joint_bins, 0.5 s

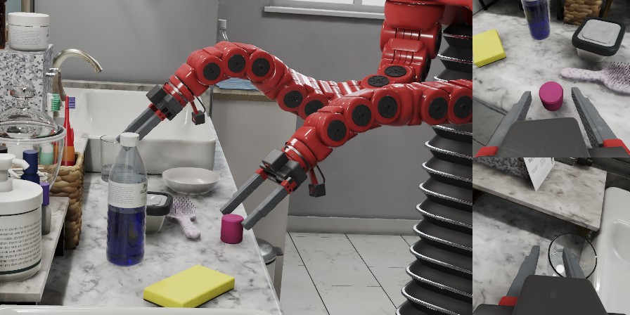R joints -13 22 28 12 17 -26 1, 768 -501 995, 59 -41 -69, -52 -85 6, 36. L joints 3 30 -17 0 -11 -13 14, 861 -131 946, 72 -29 -63, -38 -92 0, 64. Torso joints 630. Camera 1957 628 1400, -79 -56 -25, -59 80 7

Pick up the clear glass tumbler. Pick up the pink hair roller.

129 129 126 125 124 131 125 116 92 127 152 127 145 130 105 204 128
